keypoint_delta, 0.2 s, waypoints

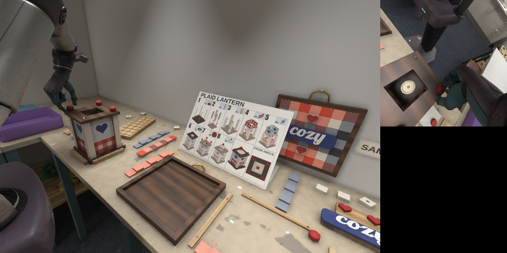R -489 247 707, 9 97 25, -32 26 -91, 22, tips 15 21 124, 15 72 125, 7 44 74, -10 40 66, -21 39 60. Base. Camera 466, 2 41 91, 100 -4 0

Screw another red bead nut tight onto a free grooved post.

R501504500499501495502499504t500500500i500500500m500500500r500500500l500500500 B500500500
